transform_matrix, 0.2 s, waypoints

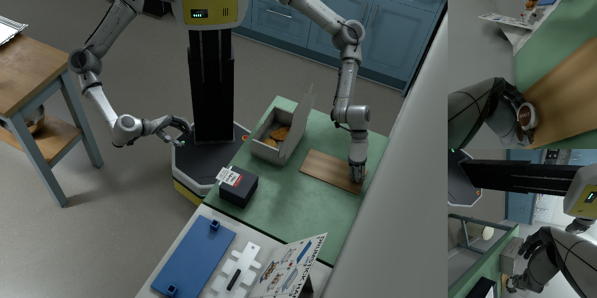R 556 -137 168, 37 79 -50, -91 42 0, 42, tips 14 22 134, 25 80 135, 6 80 135, -11 80 131. L 672 535 37, 10 27 -96, -94 34 0, 57, tips 12 -13 134, 25 -87 136, 7 -86 135, -11 -85 131. Base. Camera 1632 -50 1449, -62 4 -78, 8 100 -1
right matrix: -0.210 -0.907 0.365 0.556 -0.452 0.421 0.786 -0.137 -0.867 0.000 -0.498 0.168; gripper: 0.042; thumb: 0.014 0.022 0.134; index: 0.025 0.080 0.135; middle: 0.006 0.080 0.135; ring: -0.011 0.080 0.131
left matrix: -0.322 -0.942 0.098 0.672 -0.902 0.336 0.270 0.535 -0.287 -0.002 -0.958 0.037; gripper: 0.057; thumb: 0.012 -0.013 0.134; index: 0.025 -0.087 0.136; middle: 0.007 -0.086 0.135; ring: -0.011 -0.085 0.131
base: 0.000 0.000 0.000

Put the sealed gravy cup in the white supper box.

right matrix: -0.206 -0.907 0.367 0.556 -0.452 0.421 0.786 -0.137 -0.868 -0.004 -0.497 0.168; index: 0.025 0.079 0.135; middle: 0.007 0.080 0.135
left matrix: -0.318 -0.942 0.103 0.672 -0.906 0.334 0.261 0.535 -0.281 -0.011 -0.960 0.028; gripper: 0.041; thumb: 0.014 -0.023 0.134; index: 0.025 -0.076 0.136; middle: 0.007 -0.081 0.135; ring: -0.011 -0.081 0.131
